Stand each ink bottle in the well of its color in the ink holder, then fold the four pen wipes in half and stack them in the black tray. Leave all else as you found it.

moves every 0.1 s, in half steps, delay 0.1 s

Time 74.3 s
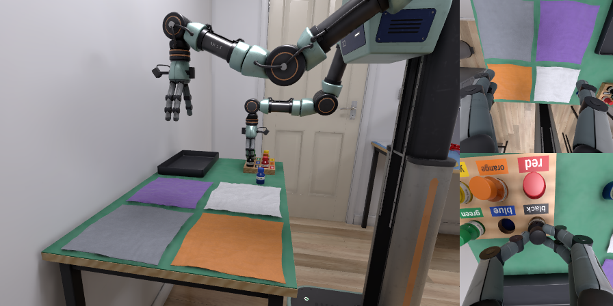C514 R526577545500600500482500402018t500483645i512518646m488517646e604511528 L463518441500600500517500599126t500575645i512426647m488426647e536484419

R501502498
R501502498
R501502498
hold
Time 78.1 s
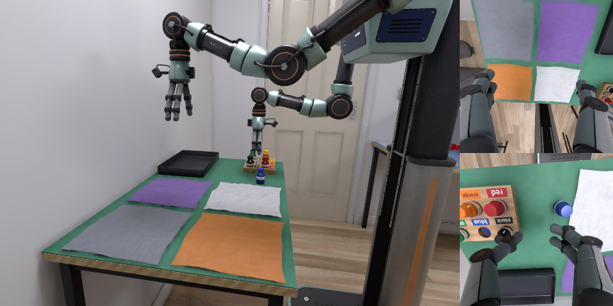C514 R531564519500600500482500402043t500469645i512529646m488529646e609515505 L463518440500600500517500599126t500575645i512426647m488426647e536484419

hold
hold
R500498500
hold
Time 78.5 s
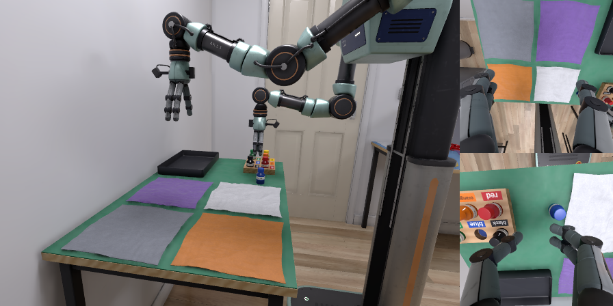C514 R531564516500600500482500402043t500469645i512529646m488529646e609515502 L463518440500600500517500599126t500575645i512426647m488426647e536484419

R498498499502500501500
R498498499 B498500500
R496498499 B497500500
R493498502 B495500500
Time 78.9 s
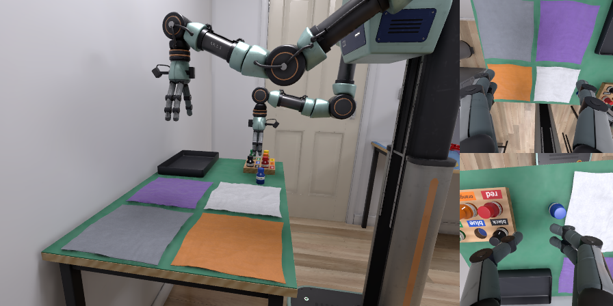C514 R531564516500600500482500402043t500469645i512529646m488529646e609515501 L463518440500600500517500599126t500575645i512426647m488426647e536484419

R492498503 B494500500
R489498504 B493500500
R486498501 B492500500
R483498501 B491500500
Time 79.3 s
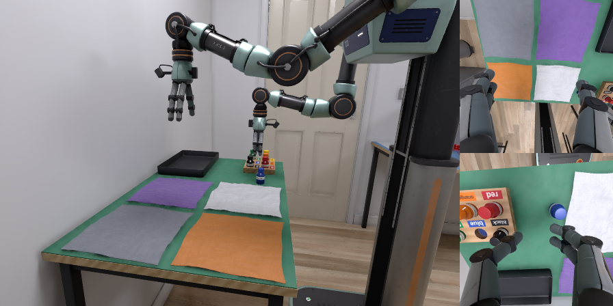C514 R531564517500600500482500402043t500469645i512529646m488529646e609515502 L465518440500600500517500599126t500575645i512426647m488426647e538484418

R482498503 B490500500
R479496503 B489501499
R478498504 B488501499
R476498503 B487500500
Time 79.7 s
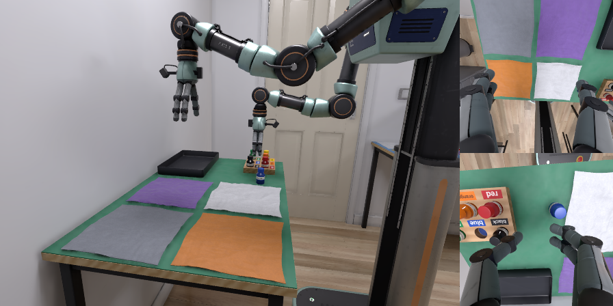C514 R531564517500600500482500402043t500469645i512529646m488529646e609514502 L469518439500600500517500599126t500575645i512426647m488426647e542484418

R475498505 B486500500
R472498505 B485500500
R471498506 B485500500
R469498505 B484500500
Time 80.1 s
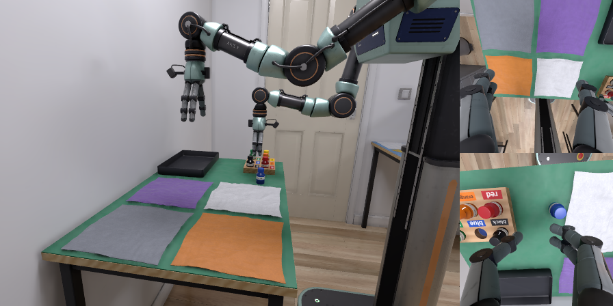C514 R531564516500600500482500402043t500469645i512529646m488529646e609513502 L475518438500600500517500598126t500575645i512426647m488426647e548484417

R469498505 B484500499
R469498505 B483501499
R468496507 B482500500
R468498507 B482500500
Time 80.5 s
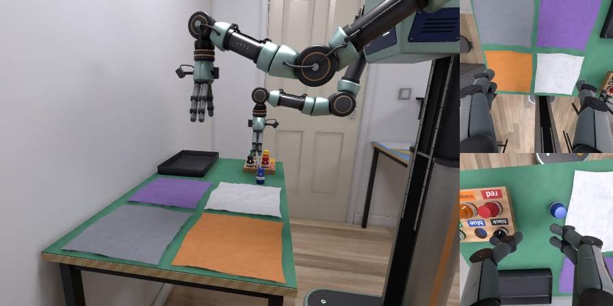C514 R531564517500600500482500402043t500469645i512529646m488529646e609512503 L481518437500600500518500598126t500575645i512426647m488426647e554484415

R468496507 B483500500
R464498508 B482501499
R465498507 B482501499
R466498505 B482500500
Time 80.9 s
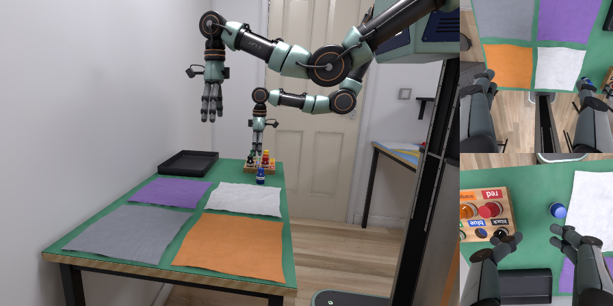C514 R531564517500600500482500402043t500469645i512529646m488529646e609509503 L488518436500600500518500598126t500575645i512426647m488426647e562484414

R469496505 B483500500
R466498505 B483500500
R468498507 B483500499
R468498507 B483500500
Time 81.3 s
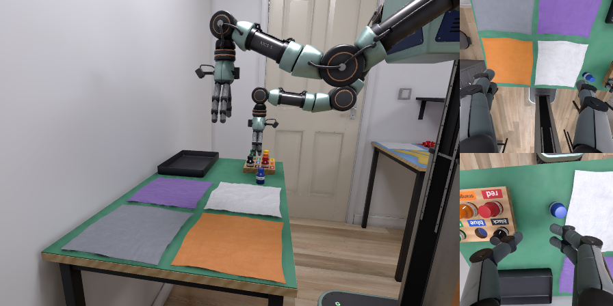C514 R531564517500600500482500402043t500469645i512529646m488529646e609506503 L496518435500600500518500598126t500575645i512426647m488426647e569484413

R471498506 B483500500
R473496503 B485501500
R473496503 B486501499
R473496503 B486500500
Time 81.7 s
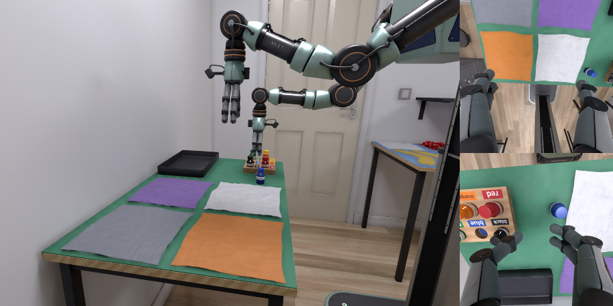C514 R531564517500600500482500402043t500469645i512529646m488529646e610502504 L503518434500600500518500598126t500575645i512426647m488426647e575484412

R475498505 B487500500
R478498504 B488500500
R480498504 B489500499
R482498503 B489500500
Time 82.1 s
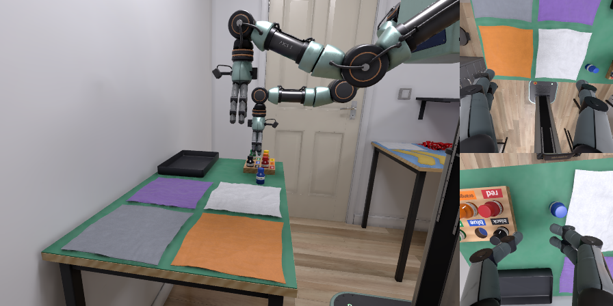C514 R530564517500600500482500402043t500469645i512529646m488529646e609498504 L508518433500600500518500598126t500575645i512426647m488426647e581484410

R485498503 B490500500
R487496502 B492500500
R489496501 B494500500
R489498501 B495500500
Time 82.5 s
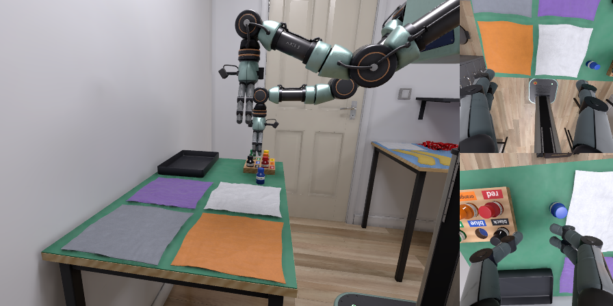C514 R531564517500600500482500402043t500469645i512529646m488529646e609495504 L512518432500600500518500598126t500575645i512426647m488426647e585484410

R493498499 B496500500
R496496499 B497500500
hold
R503498500
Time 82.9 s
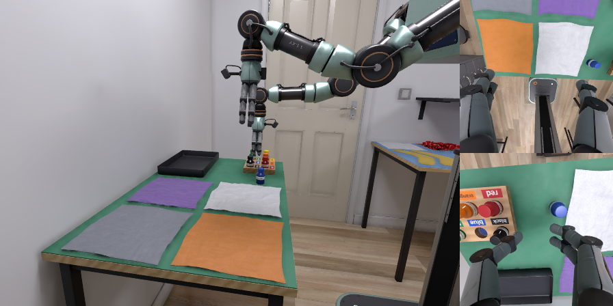C514 R530564517500600500482500402043t500469645i512529646m488529646e609493504 L513518432500600500518500598126t500575645i512426647m488426647e586484409

hold
hold
hold
hold
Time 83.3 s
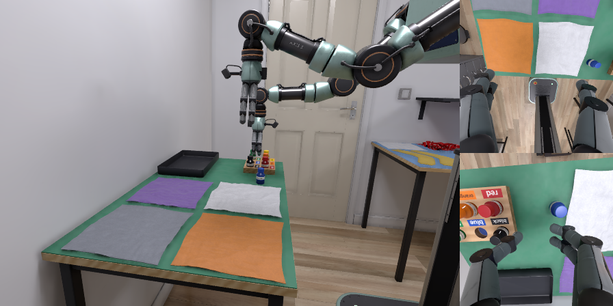C514 R530564517500600500482500402043t500469645i512529646m488529646e609493504 L514518432500600500518500598126t500575645i512426647m488426647e587484409

hold
hold
R503496500 L503502500
Re497506500 L501508498e496506499
R501496498e497516500 L501514498e496514499
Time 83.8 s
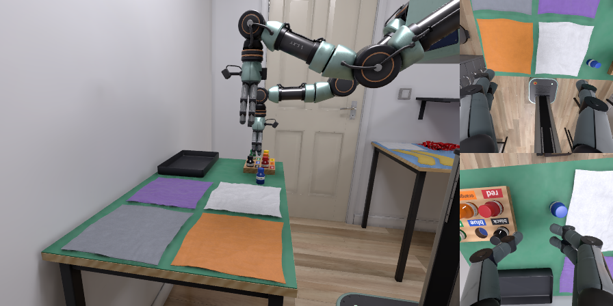C514 R530564517500600500482500402043t500469645i512529646m488529646e609493504 L514519432500600500518500598126t500575645i512426647m488426647e587484409

Re498522499 L503518497e496520499
Re498524499 L503522500e496522499
Re497530500 L503528500e496528499
Re497534500 L503532500e496532499
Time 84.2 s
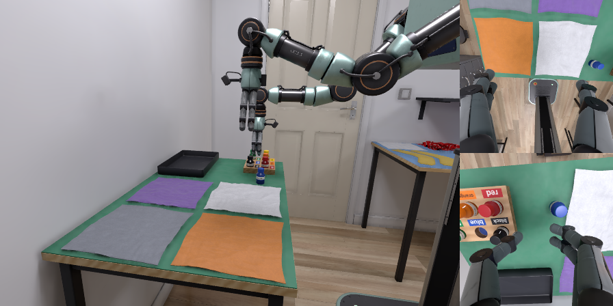C514 R530564517500600500482500402043t500469645i512529646m488529646e609498504 L514524432500600500518500598126t500575645i512426647m488426647e586489409

Re497536500 L503536497e496536499
Re494536500 L503540497e496538499
Re494538500 L503542500e496540499
Re493538502 L503542500e497540500
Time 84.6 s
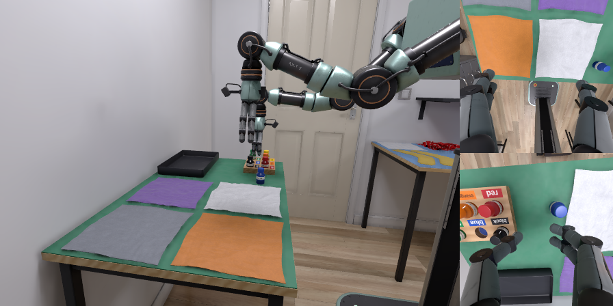C514 R530564517500600500482500402043t500469645i512529646m488529646e610506504 L514532431500600500518500598126t500575645i512426647m488426647e586497409

Re492536501 L503542500e496540499
Re492536501 L501544498e497540497
Re490534502 L501542498e496540499
Re490534502 L503540497e496540499
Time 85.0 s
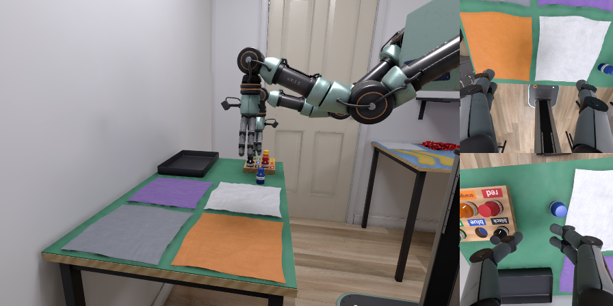C514 R530564517499600500482500402043t500469645i512529646m488529646e609514504 L514542432500600500518500598126t500575645i512426647m488426647e586506409

Re490532502 L504538498e496540499
Re490530502 L503536500e497536500
Re490524502 L503530500e496530499
Re490520502 L503526500e496526499
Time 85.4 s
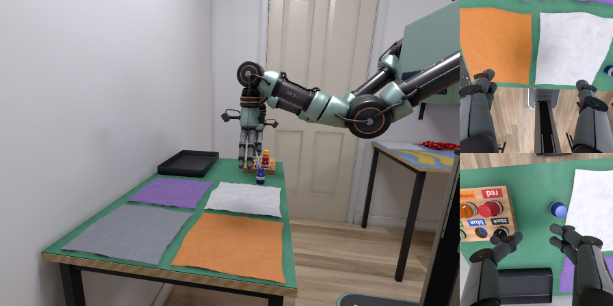C514 R530564517499600500482500402043t500469645i512529646m488529646e608522504 L514550432500600500518500598126t500575645i512426647m488426647e586514409

Re493514502 L501520498e496520499
L501516498e496514499
R503500500 L501510498e496508499
L504506498
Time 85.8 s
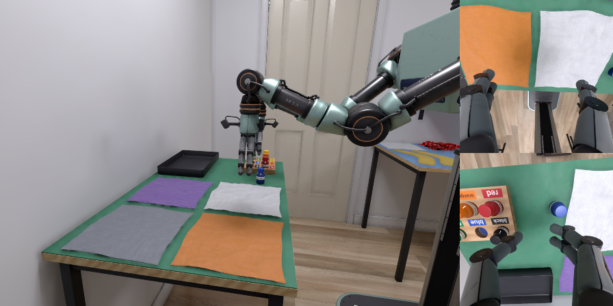C514 R530564517499600500482500402043t500469645i512529646m488529646e607526504 L514554432500600500518500598126t500575645i512426647m488426647e586520409

hold
hold
hold
R504500490
R507502480
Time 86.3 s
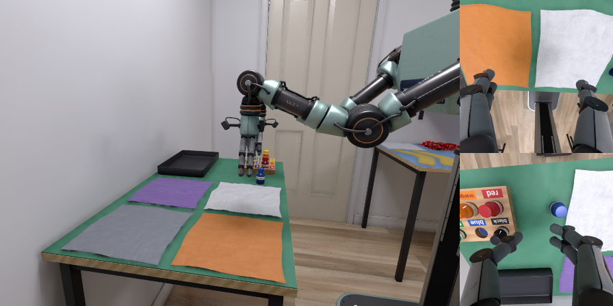C514 R530564517500600500482500402043t500469645i512529646m488529646e606527504 L514555431500600500518500598126t500575645i512426647m488426647e586520409

R510504464
R512506455
R512512450
R512520455
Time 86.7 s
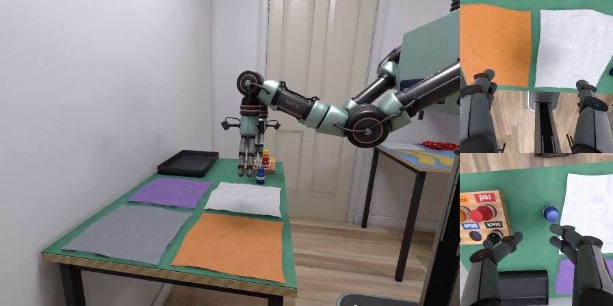C514 R532565511500600500482500402043t500469645i512529646m488529646e608529499 L514555432500600500518500598126t500575645i512426647m488426647e587520409

R510532464
R508544475
R505550488498498499500
R503548497
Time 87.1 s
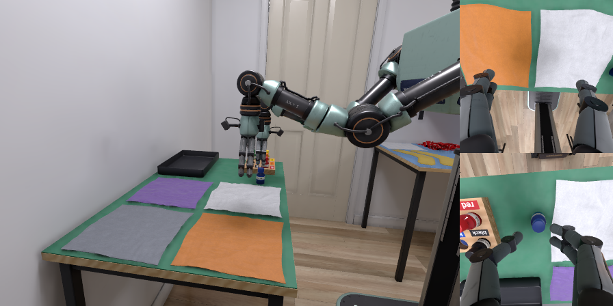C514 R533570504500600501482500402043t500469645i512529646m488529646e611531493 L514555431500600500518500598126t500575645i512426647m488426647e586520409

R503538500
R503526500
R501510498
hold
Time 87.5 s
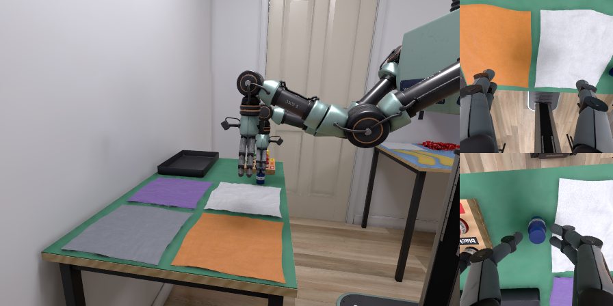C514 R534580503500600500482500402043t500469645i512529646m488529646e612532494 L514555432500600500518500598126t500575645i512426647m488426647e586520409

hold
hold
Rt500508500i500492500m500493500
Rt500511500i500488500m500489500
Rt500511500i500488500m500489500
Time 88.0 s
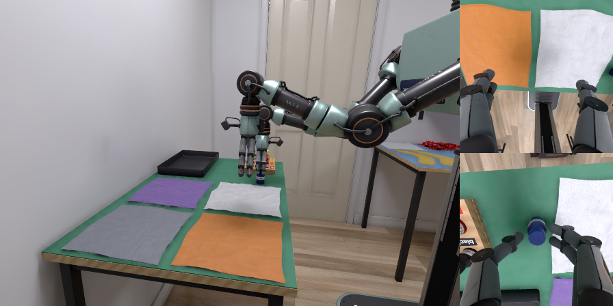C514 R534581503500600500482500402036t500473645i512526646m488526646e612532494 L514555431500600500518500598126t500575645i512426647m488426647e586520409

Rt500504500i500497500m500496500
Rt500504499i500497499m500498500
Rt500508497i500494498m500495498
Rt500513495i500490497m500491497
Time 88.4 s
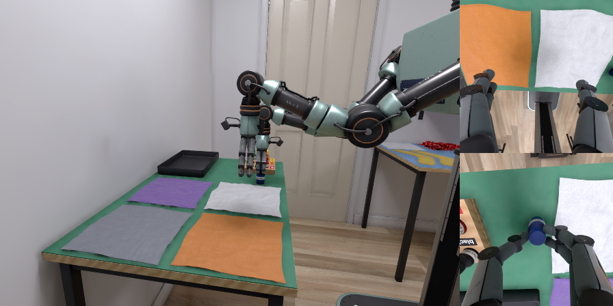C514 R534581503500600500482500402022t500480645i512519646m488520646e612532494 L514555431500600500518500598126t500575645i512426647m488426647e586520409

hold
hold
Rt500510497i500491497m500492498
hold
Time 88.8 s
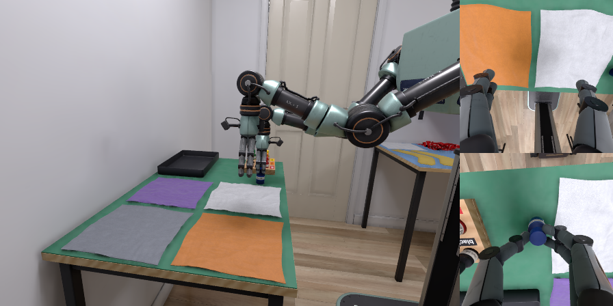C514 R534581503500600500482500402018t500483644i512517646m488518646e612532494 L514555431500600500518500598126t500575645i512426647m488426647e586520409

hold
R502492501
R502484501
R503476500
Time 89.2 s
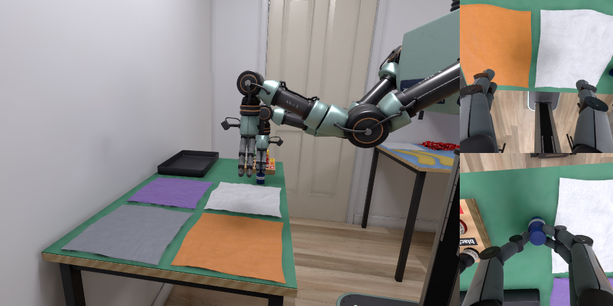C514 R534580503500600500482500402018t500483645i512517646m488518646e612532494 L514555431500600500518500598126t500575645i512426647m488426647e586520409

R503470497
R501462498
R502456501
R499452510
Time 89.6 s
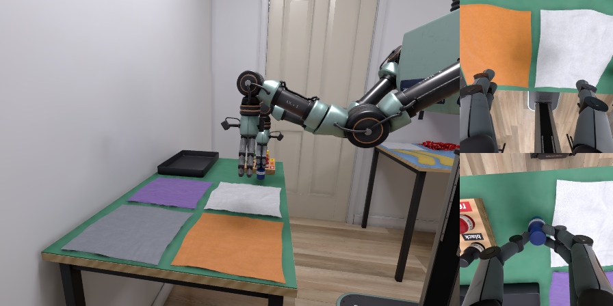C514 R534574503500600500482500402018t500483645i512517646m488518646e611532493 L514555431500600500518500598126t500575645i512426647m488426647e586520409

R499452520
R496458539
R494468553
R492476562
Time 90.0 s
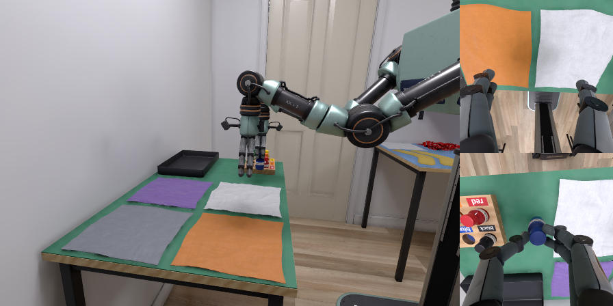C514 R533565508500600500482500402018t500483645i512517646m488518646e609530497 L514555431500600500518500598126t500575645i512426647m488426647e586520409

R492478564
R492478564
R493480563
R493480563502500501500
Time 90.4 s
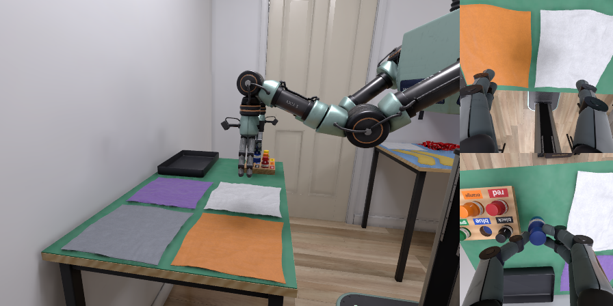C514 R531562520500600500482500402018t500483645i512517646m488518646e606526506 L514555432500600500518500598126t500575645i512426647m488426647e587520409

R493484563
R496486563
R499490565
R502494565
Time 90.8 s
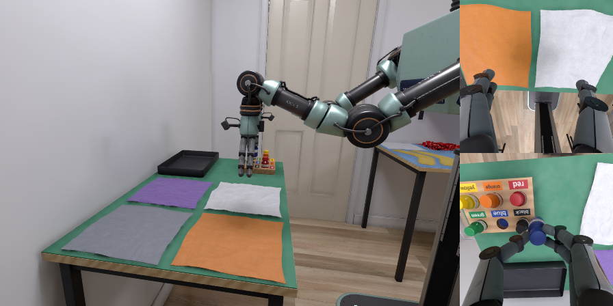C514 R529559535500600500482500402018t500483645i512517646m488518646e604521515 L514555432500600500518500598126t500575645i512426647m488426647e587520409

R503496566
R505496565
R503496564
R503498564
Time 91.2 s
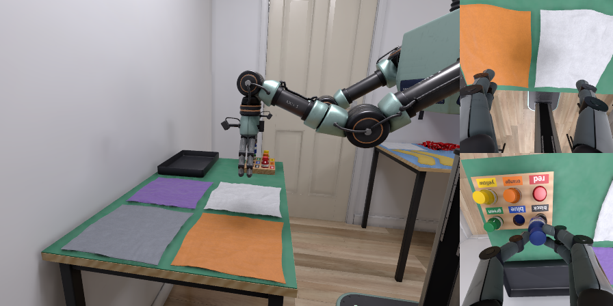C514 R529558547500600500482500402018t500483645i512517646m488518646e603517524 L514555432500600500518500598126t500575645i512426647m488426647e587521409

R504504559 L501498498
R503518548
R502532531
R504540514
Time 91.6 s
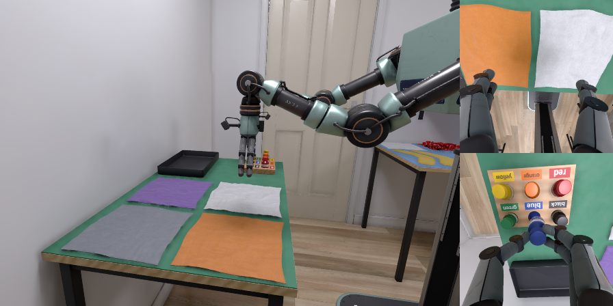C514 R529560560500600500482500402018t500483645i512517646m488518646e603511530 L514555432500600500518500598126t500575645i512426647m488426647e586520409

R503538503
R501534498
R503528497
R503518497
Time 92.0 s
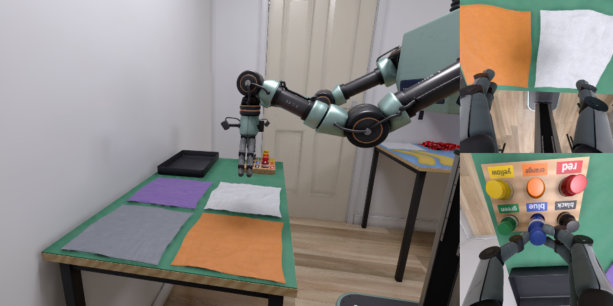C514 R529570562500600500482500402018t500483645i512517646m488518646e602511530 L514555432500600500518500598126t500575645i512426647m488426647e586520409

R503512497
R503504497
hold
hold
